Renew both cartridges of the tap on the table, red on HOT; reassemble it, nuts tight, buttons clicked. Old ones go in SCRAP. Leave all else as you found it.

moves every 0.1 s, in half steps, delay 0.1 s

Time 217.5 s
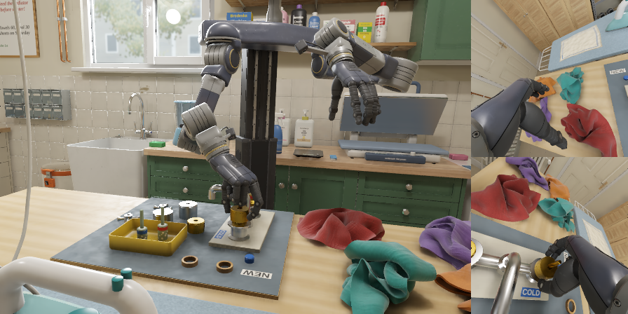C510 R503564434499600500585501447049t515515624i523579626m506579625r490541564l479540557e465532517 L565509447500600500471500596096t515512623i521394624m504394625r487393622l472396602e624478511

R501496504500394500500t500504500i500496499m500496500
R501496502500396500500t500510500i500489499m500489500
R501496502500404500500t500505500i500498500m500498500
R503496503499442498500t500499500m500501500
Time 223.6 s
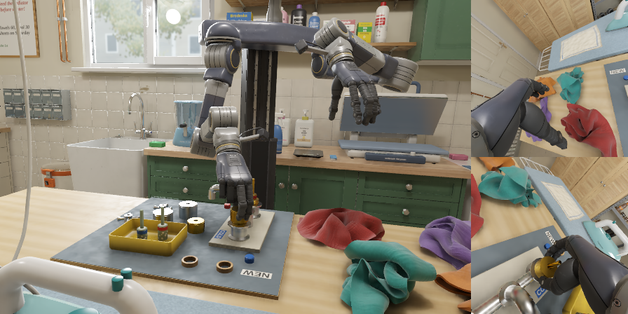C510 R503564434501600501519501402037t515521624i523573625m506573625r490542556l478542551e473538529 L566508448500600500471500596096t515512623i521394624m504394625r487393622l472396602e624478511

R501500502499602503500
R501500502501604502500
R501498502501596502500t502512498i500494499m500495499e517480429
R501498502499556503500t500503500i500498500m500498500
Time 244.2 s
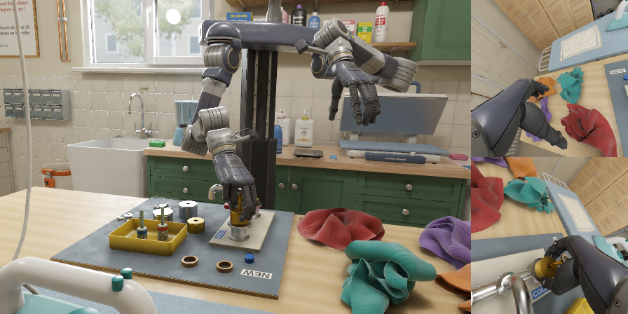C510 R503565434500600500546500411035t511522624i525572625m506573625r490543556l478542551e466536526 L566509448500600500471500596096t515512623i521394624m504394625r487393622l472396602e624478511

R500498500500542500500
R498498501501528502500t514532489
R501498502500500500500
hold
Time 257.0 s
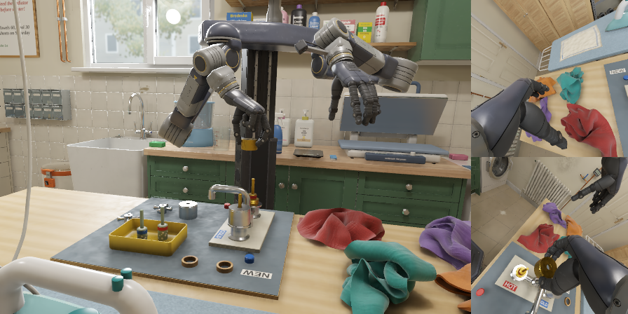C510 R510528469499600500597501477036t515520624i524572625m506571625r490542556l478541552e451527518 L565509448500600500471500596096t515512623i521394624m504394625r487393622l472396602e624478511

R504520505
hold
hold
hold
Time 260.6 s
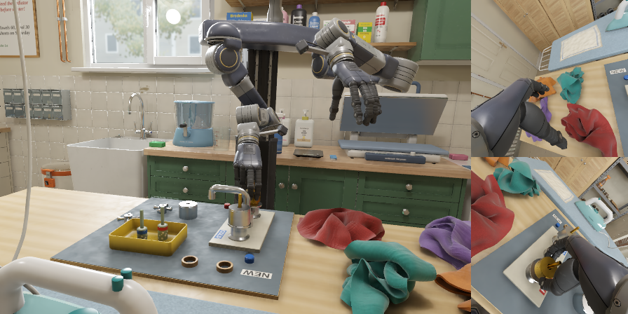C510 R513564470500600500499500400039t514519624i524573625m506573626r490543556l478542551e529521571 L566509448500600500471500596096t515512623i521394624m504394625r487393622l472396602e624478511

R499500503500436500500t500496500i500505500m500505500r500499501l500499501
R500498500500406500500t500498500r500500503l501497503e383580449
R497496499500394500500t500499500r500499504l501498506
R498498501499398498500r500497505l501499503
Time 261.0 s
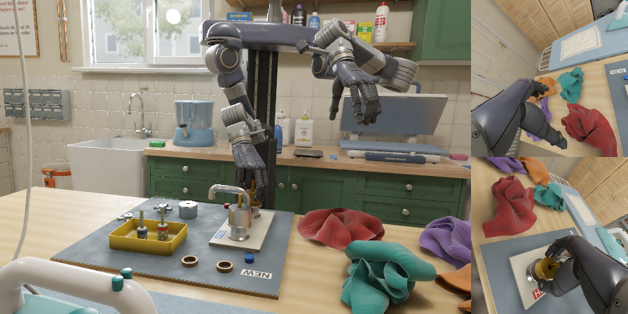C510 R513564470499600500550501413048t515515624i524578625m506579626r490543558l478540553e515532565 L566508448500600500471500596096t515512623i521394624m504394625r487393622l472396602e624478511

R498498501499408498500r500498505l500500502
R499498503502418499500r500499505l500500502e333514419
R500502506502414499500i499500500
R498504507502406499500e345466396
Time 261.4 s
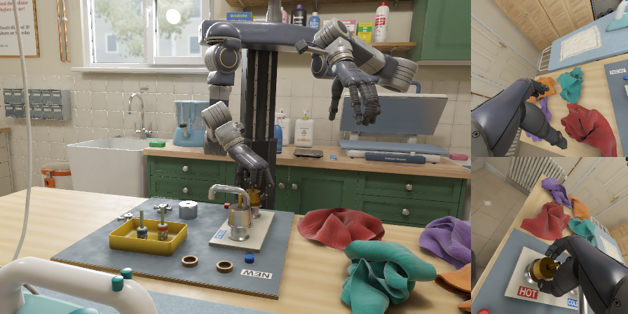C510 R512564470499600500593501464049t515515624i524579625m506579626r490540565l478539557e482541548 L566509448500600500471500596096t515512623i521394624m504394625r487393622l472396602e624478511

R499498503501400497500r500500501l500500502
R498498501502398499500
R500498500500396500500t500509500i500492500m500491500l501500502
R503498501499396498500t500503500i500499500m500498499
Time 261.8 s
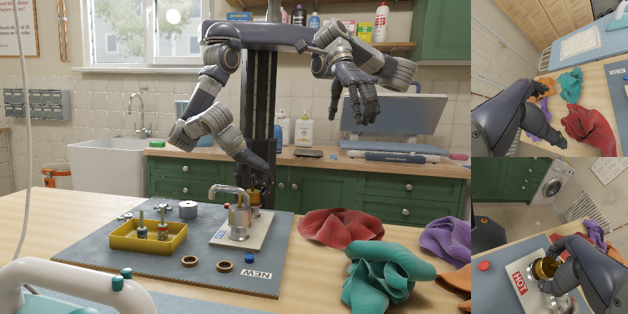C510 R512564470499600500592501539049t515515624i523578625m506579626r490540566l478539559e456532524 L565509447500600500471500596096t515512623i521394624m504394625r487393622l472396602e624478511

R503496503501420497500t501508499i500497500m500496499r500500499l501500499
R501498502500462500500t501512498i500495499m500495498r500500497l500500497
R499498504500492500500t501517497i499491499m500492498
R499498504500502500500r500500497l500500497
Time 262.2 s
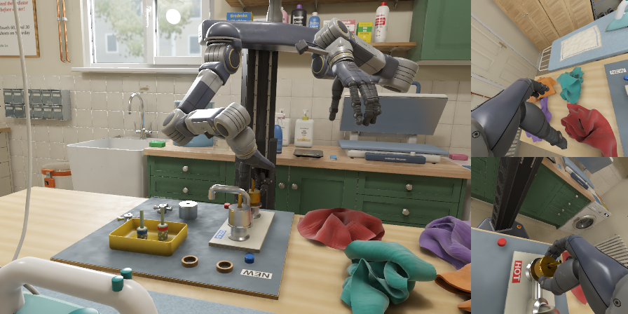C510 R512564470500600500564500577038t516521624i524574625m506574625r490540564l479540557e455523508 L566509447500600500471500596096t515512623i521394624m504394625r487393622l472396602e624478511

R501500504500528500500t501516497i499492499m500492499r500500497
R501500504500570500500t501517496m500492498r500500497l501501498e493532563
R499500504500598500500r500500497l501501498
R501500504498608501500r500500497l500501498
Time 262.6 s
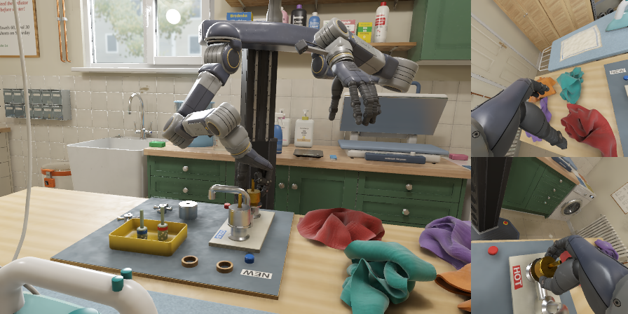C510 R512564470500600500587500550037t514521624i523573625m506573625r490540560l479540555e454526514 L565509447500600500471500596096t515512623i521394624m504394625r487393622l472396602e624478511

R501500504498604501500
R501500504500598500500t504516497r500501498l500500498
R503502501500590500500
R502498499500582500500
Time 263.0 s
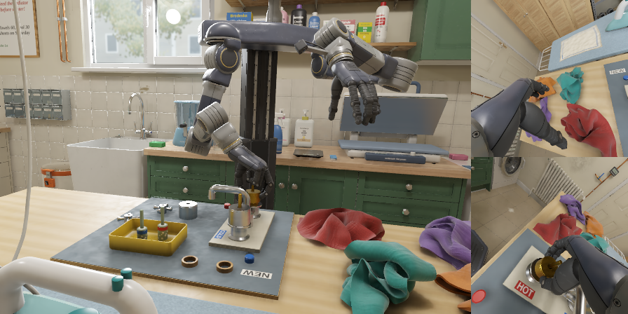C510 R512564470500600500599500485037t514522624i524573625m506574625r491540558l479541553e466538540 L565508448500600500471500596096t515512623i521394624m504394625r487393622l472396602e624478511

R502498499501576502500r499501499l500501499e658500569
R503500501501576502500e645480565
R501500504499588503500
R501500504499600503500t501518496r500502499
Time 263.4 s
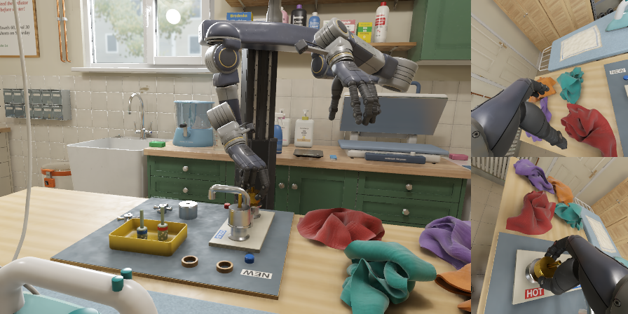C510 R512564470501600500567500425037t516520624i524573625m506572625r490541557l478542551e499539556 L566508448500600500471500596096t515512623i521394624m504394625r487393622l472396602e624478511

R501502504501604502500e630424566
R501502504501596502500t501514497i499495499m500495499r500501500
R501500502499558503500t501504500i500498500m500498500r500499500
R501500502498516501500t501499500i500501500m500500499
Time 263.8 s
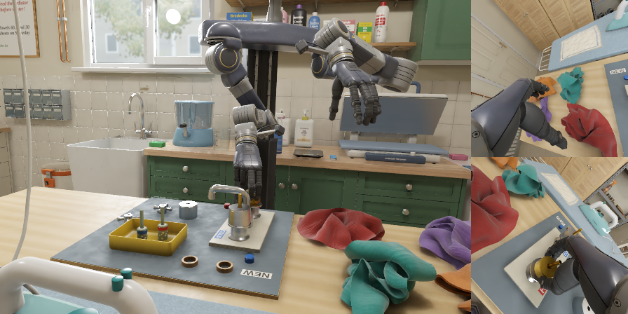C510 R512564470500600501501501400037t514521624i524573625m506573625r490543556l478542551e527524570 L566509448500600500471500596096t515512623i521394624m504394625r487393622l472396602e624478511

R499500503500494500500t502498500i500502500m500501500r500499500
R499500503500482500500t501497500i500503500m500503500
R501500502500448500500t501496500i500504500m500504500e439550480
R501500502500412500500t500496500m500504500r500499504l500499504
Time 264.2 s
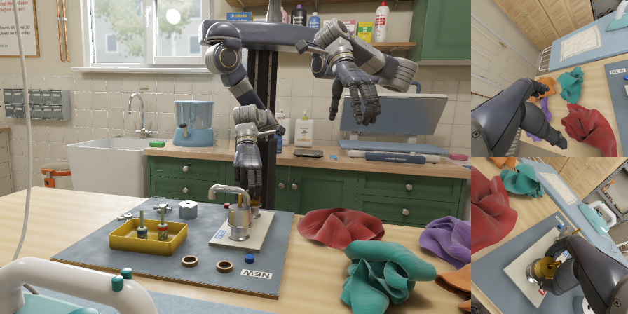C510 R513564470500600500510500400043t516517624i524576625m506575625r490542556l478542551e527523570 L566509448500600500471500596096t515512623i521394624m504394625r487393622l472396602e624478511

R498498501500396500500l500499503e370578434
R498498501500396500500t499499500i500501500r500499507l501498506
R498500501500404500500
R497500503500414500500r500500504l500500503
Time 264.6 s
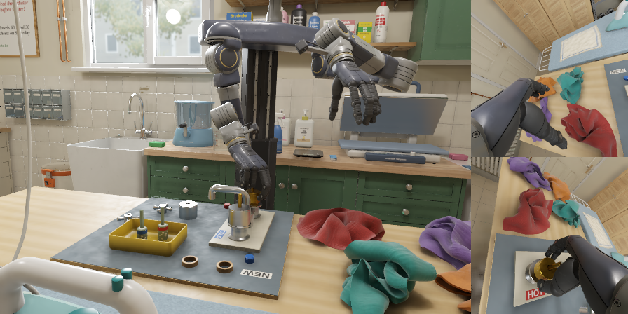C510 R513564470499600500575500434049t515514624i524578625m506578625r490540562l479540556e502538558 L566508448500600500471500596096t515512623i521394624m504394625r487393622l472396602e624478511

R498502507502416499500r500500502l500500502e330496415
R500502506502410499500r500500502
R495502504502402499500
R498498501501396497500l500500501
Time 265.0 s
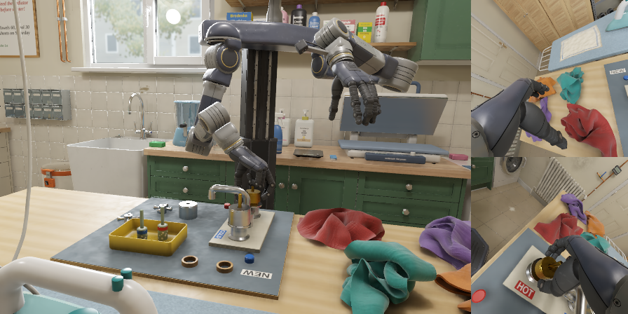C510 R512564470499600500600501494049t515514624i524578625m506578625r490540566l479539559e467538540 L565508448500600500471500596096t515512623i521394624m504394625r487393622l472396602e624478511

R500498500501396497500t500506500i500494500m500495501
R503498501500396500500t500502500i500499500m500499501
R503498503500410500500t500507499i500497499m500498499r500500499l500500499e494446401
R501498502500450500500t501513498i499494499m500494498r500500497l501500497
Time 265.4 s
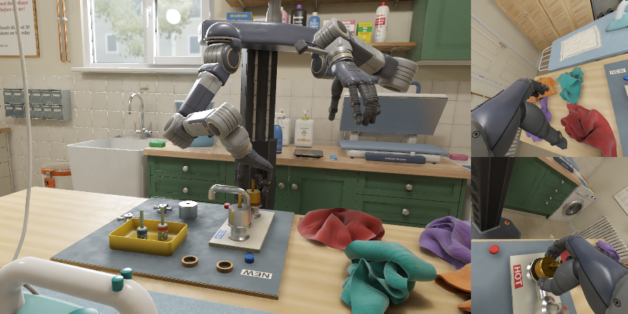C510 R512564470499600500574501567043t515517625i524576625m506576626r490540566l478539560e454526514 L565509447500600500471500596096t515512623i521394624m504394625r487393622l472396602e624478511

Rt501518497i499491499m500491498
R499498504r500500497l501501497
R499498504500516500500t501516497i499491499m500492499r500500497
R501500504500556500500r500500497l500500498
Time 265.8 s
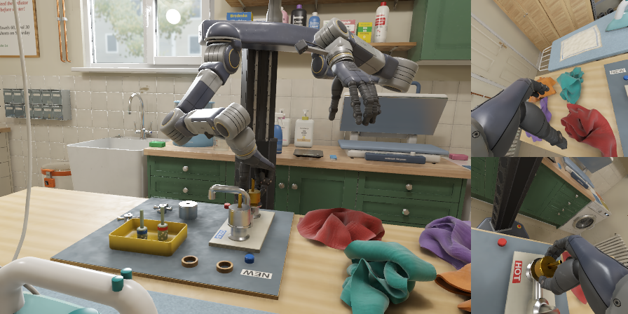C510 R512564470500600500566500575037t515521624i523573625m506574625r490540562l479540556e454522507 L565509448500600500471500596096t515512623i521394624m504394625r487393622l472396602e624478511

R501500504500592500500r500500497l500500498
R499500504500606500500r500500497l500500498
R501500504498606501500
R501500504498600501500r500501498l500501498
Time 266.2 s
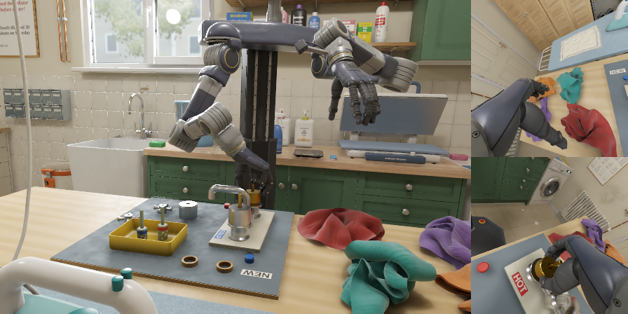C510 R512564470500600500596500528037t514521624i523573625m506573625r490540559l479540554e456532525 L565508448500600500471500596096t515512623i521394624m504394625r487393622l472396602e624478511

R501500502500594500500
R502500499500584500500
R502498499498576501500t504516496m500492497r499501499l500501499e657506572
R503498501499574503500
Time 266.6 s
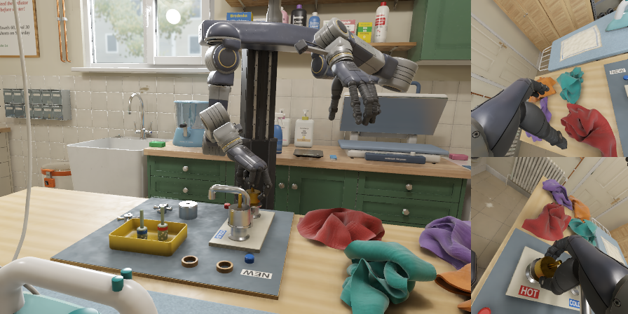C510 R512564470501600500588499452037t515521624i524573625m506573625r490541557l479541552e480541548 L565508448500600500471500596096t515512623i521394624m504394625r487393622l472396602e624478511

R503500503501584502500e636466570
R501500504501598502500t501518496m500494498r500501499
R501500504499604503500e631428568
R501500504499602503500
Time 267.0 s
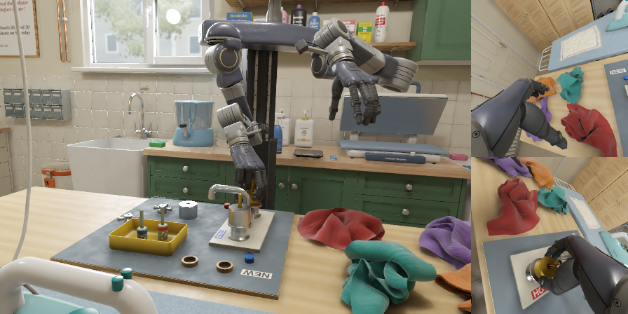C510 R512564470501600501538500407037t515521624i524572625m506572625r490542556l478542551e512534564 L566509448500600500471500596096t515512623i521394624m504394625r487393622l472396602e624478511

R501498502499570503500e592428525
R501500502499528503500
Rt504517496r500501500
hold
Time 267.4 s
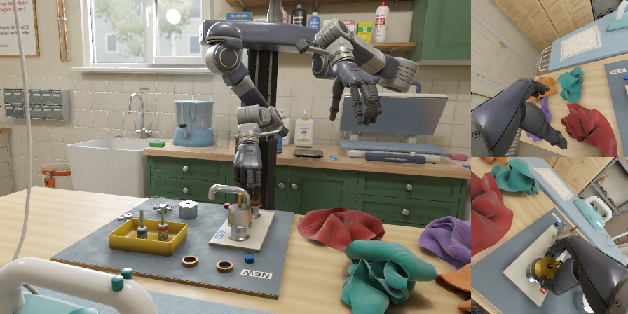C510 R512564470500600500497500400037t514521624i524573625m506573625r490542556l478542551e531520571 L566509448500600500471500596096t515512623i521394624m504394625r487393622l472396602e624478511

hold
R500500500500500500500
Rt502511498i499494499m500496499
R501498502500498500500t500503500i500499500m500499500
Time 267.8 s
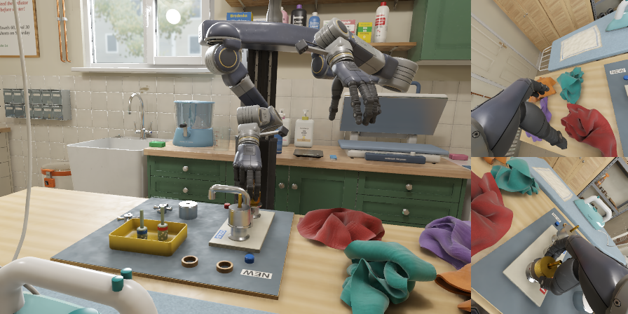C510 R512564470500600500497500400037t515521624i524573625m506573625r490543556l478542551e531520571 L566508448500600500471500596096t515512623i521394624m504394625r487393622l472396602e624478511

R501498502500494500500t500499500i500501500m500501500
R501500502500490500500t500498500i500503500m500503500
R499500503500476500500t500497500i500504500m500504500
R499500503500440500500t500497500i500504500m500504500
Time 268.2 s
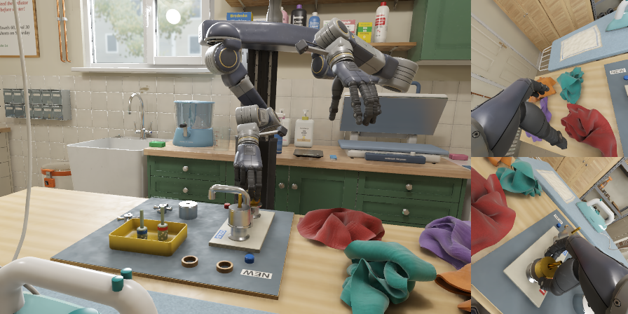C510 R513564470500600500501500400041t515519624i524574626m506575625r490543556l478542551e530521571 L566509448500600500471500596096t515512623i521394624m504394625r487393622l472396602e624478511

R498500501500410500500t500497500i500503500m500502500e386580450
R498498501499396498500r500500503l500500503
R498498501501396497500r500498506l501498505
R498498501500406500500r500499504l501497504
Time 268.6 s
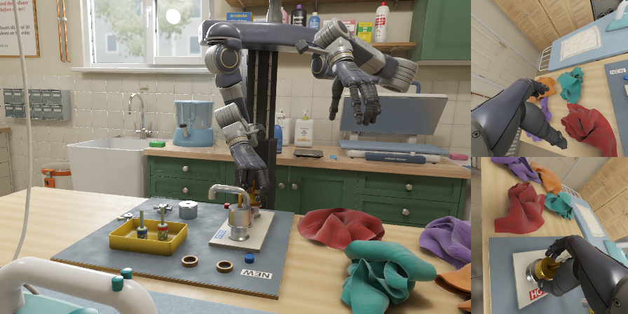C510 R513564470499600499565500424048t515515624i524579626m506578625r490543558l478542553e508536562 L566509448500600500471500596096t515512623i521394624m504394625r487393622l472396602e624478511

R497500503500418500500m500501500r500497504l500498504e341514423
R500502506502416499500r500498504l500499504e332490413
R496504508504408499500l500500502
R499498503502400499500l501500502
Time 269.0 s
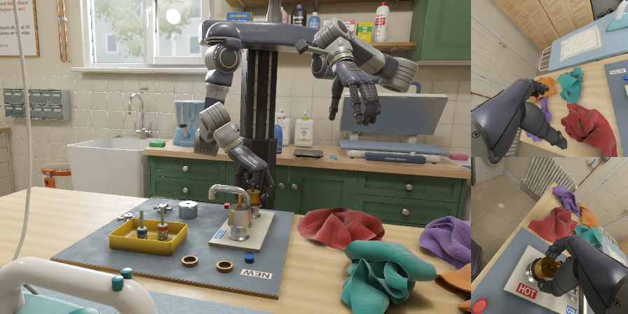C510 R512565470499600500598501480049t515515624i524579626m506579625r490540564l478539558e473540544 L566508448500600500471500596096t515512623i521394624m504394625r487393622l472396602e624478511

R498498501502398499500r500501501
R503498501501396497500t500508500i500492500m500493500r500501501
R503498501499396498500t500502500i500499500m500499500
R503498501499416498500t500507499i500497499m500497499r500500499l500500499
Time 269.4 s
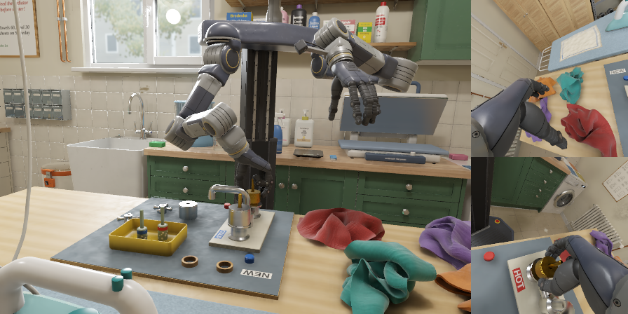C510 R512564470500600500583500555042t515519624i524575626m506576625r490540566l479539560e455529519 L565509447500600500471500596096t515512623i521394624m504394625r487393622l472396602e624478511

R501498502500460500500t501512498i499494499m500495499r500500497l500500497
Rt501518496i499490498m500491498
Rr500500497l501500497
R501500504500522500500r500500497
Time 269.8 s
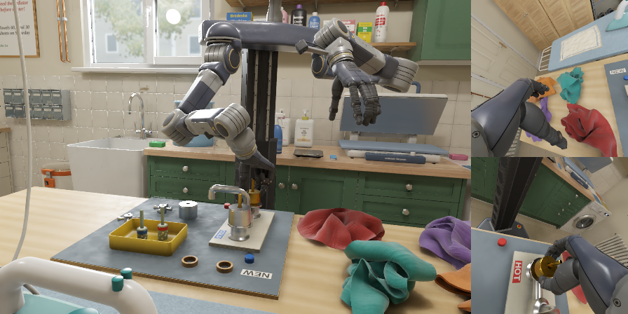C510 R512564470500600500565500576037t515521624i523574625m506574625r490540563l479539557e455523508 L566509448500600500471500596096t515512623i521394624m504394625r487393622l472396602e624478511

R501500504500564500500l501501498e494530559
R501500504500596500500i499492499r500500497l500500498
R501500504500608500500t503516497l500500498
R501500504498606501500r500501497l500500498
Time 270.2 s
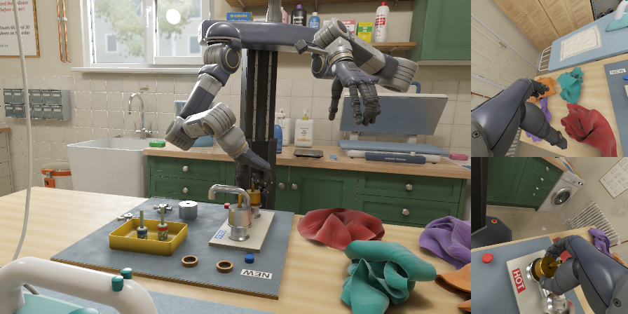C510 R512565470500600500594500534037t514521624i524573625m507574624r491540560l479539554e454529520 L565509447500600500471500596096t515512623i521394624m504394625r487393622l472396602e624478511

R501500504498598501500
R501500504500590500500
R503498501500582500500r499501499l500501499
R504498499498576501500e655502570
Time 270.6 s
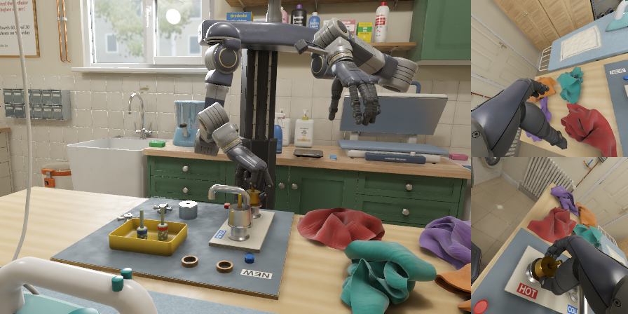C510 R512564470501600500593499462037t514521624i524573625m507574625r491541557l479540553e474540545 L565509448500600500471500596096t515512623i521394624m504394625r487393622l472396602e624478511

R503500501499574503500
R502502506501586502500m499496499r500501499l500501499
R501502504501600502500t503518496e636440572
R501502504501604502500
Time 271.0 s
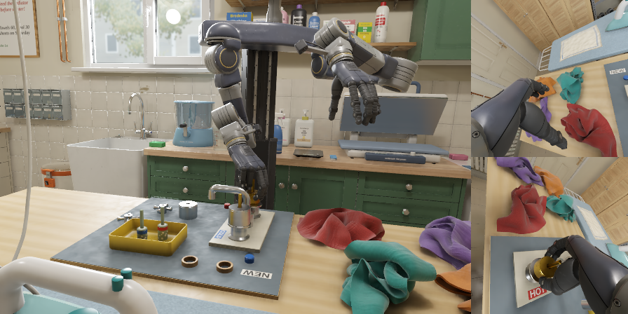C510 R512564470501600500552500415037t514520624i524573625m506572624r490542556l478541551e506537560 L565508448500600500471500596096t515512623i521394624m504394625r487393622l472396602e624478511

R501502504501598502500t503515497i499494499m500497499e623412545
R503500501499560503500t501505500i500498500m500499500
R503500501499518503500t500499500i500501500m501500500
R501500502501494502500t500498500i500502500m500502500
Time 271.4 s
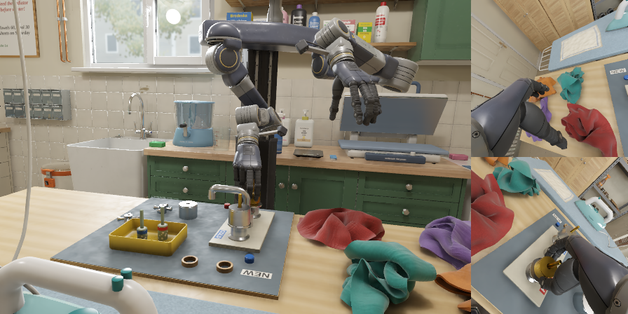C510 R512564470500600500498500400038t514520624i524573625m506573624r490542556l478541551e530521570 L566509448500600500471500596096t515512623i521394624m504394625r487393622l472396602e624478511

R501502502500482500500t501497500i500503500m500503500
R501502502500450500500t501496500i500504500m500504500
R499500503500416500500t500497500m500502500e395576460
R498498501500398500500t500498500m500502500r500500503l500499503
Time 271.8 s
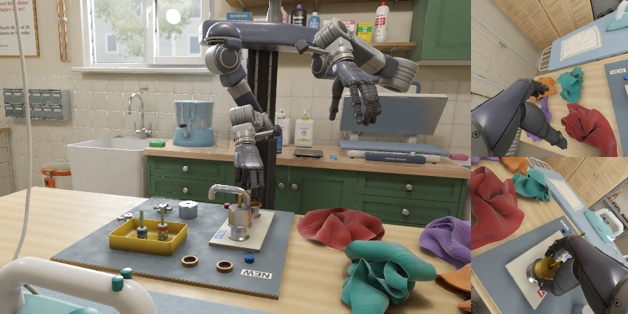C510 R513565470500600500525500403046t515516624i524577625m506577624r490542556l478541551e523526569 L566509448500600500471500596096t515512623i521394624m504394625r487393622l472396602e624478511

R500498500500394500500r500499504
R499500503500402500500m500501501r500497505l501497504
R497500505500410500500r500499505l501499504
R500500506502412499500m500501501r500500504l501499504e327498410
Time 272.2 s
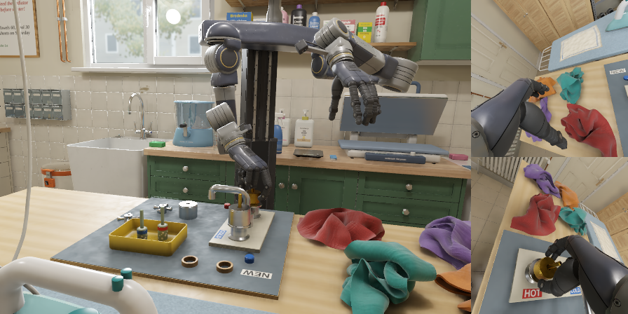C510 R512564470499600499584500445048t515515624i524578625m506578625r490540561l479539555e494540555 L565509447500600500471500596096t515512623i521394624m504394625r487393622l472396602e624478511

R500502506502408499500r500501503
R494504506502402499500r500500502l500500502
R498498501502396499500r500500502
R500498500502394499500t500506500i500495500m501494500
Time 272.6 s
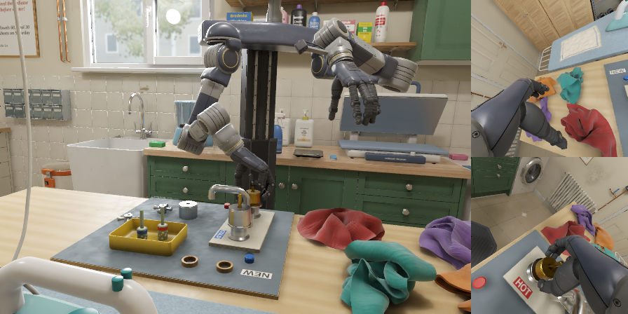C510 R512565470499600500599501514049t515515624i524578625m506579626r490541565l479539559e462536534 L565508448500600500471500596096t515512623i521394624m504394625r487393622l472396602e624478511

R503498501499396498500t500511500e473438383
R503498501499410498500t500505500i500495500m500494500
R501498502500450500500t500499500i500495500m500499500
Rt500504499i499497500m500496499
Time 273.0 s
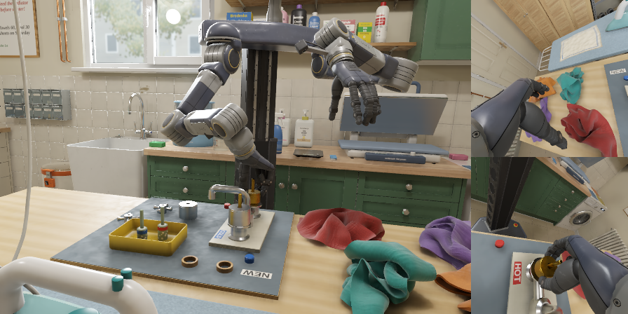C510 R512565470500600500566500575039t515520625i524574626m506574626r490541566l479539559e454524510 L566509447500600500471500596096t515512623i521394624m504394625r487393622l472396602e624478511

Rt501513498i499495499m500494498r500500497l500500498
R499498503500516500500t501520496i499492498m500491497l501500497
R499500503500556500500r500500497
R499500504500592500500t502519496i499491498m500490497r500500497l501501497
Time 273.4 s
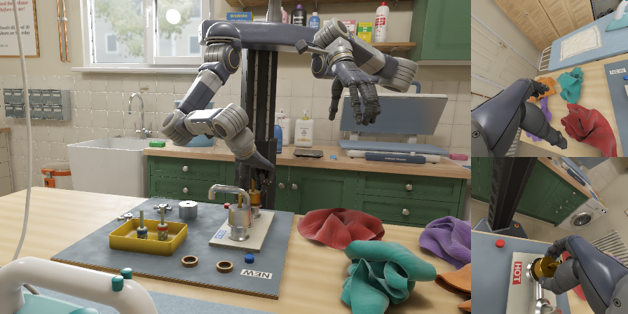C510 R512565470500600500572500569037t514521624i524573625m507573625r490541563l479539557e454523509 L566509448500600500471500596096t515512623i521394624m504394625r487393622l472396602e624478511

R499498504500606500500t503518496r500500497
R501500504500606500500r500500497l500500498e547554615
R501500504498598501500t504518496r500500497l500500498
R501500504498592501500
